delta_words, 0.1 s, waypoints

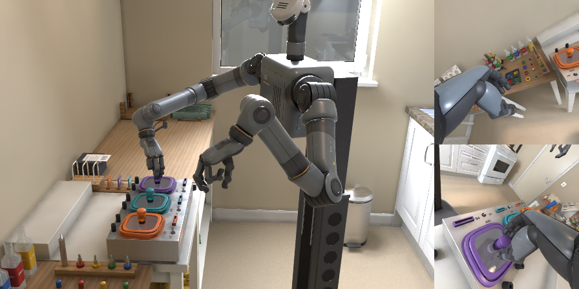R -232 754 1637, -1 100 0, 40 0 -92, 35, tips 16 21 124, 26 72 125, 6 73 124, -13 40 66. L -2 527 1066, 0 100 1, 96 0 27, 36, tips 17 -20 124, 26 -73 124, 6 -73 124, -13 -40 67. Base. Camera 1767, 0 36 93, 100 -1 0

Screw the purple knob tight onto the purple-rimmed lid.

R left 1 near 2 ccw 40 close 12t501507500i499495500m500494501r500500500 L down 1 near 1 tipaway 0 open 1t500500500i500500500m500499500r500500500 B500500501
